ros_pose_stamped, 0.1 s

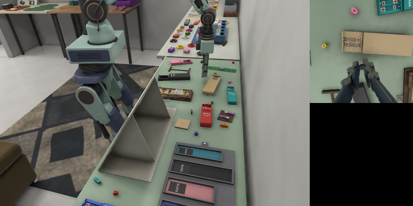R 542 24 54, 0 0 -100, 0 -100 0, 12. Base. Camera 430 -1047 588, -13 82 -56, 99 11 -6
pose: {position: {x: 0.5419, y: 0.0237, z: 0.0544}, orientation: {x: -1.000, y: 0.001, z: -0.001, w: 0.001}}
gripper: {position: 0.0118}
base: {forward: 0.0000, left: 0.0000, turn_left: 0.000}

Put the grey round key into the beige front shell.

pose: {position: {x: 0.5352, y: 0.0146, z: 0.0762}, orientation: {x: -1.000, y: -0.021, z: -0.001, w: 0.001}}
gripper: {position: 0.0091}
base: {forward: 0.0001, left: 0.0000, turn_left: 0.000}
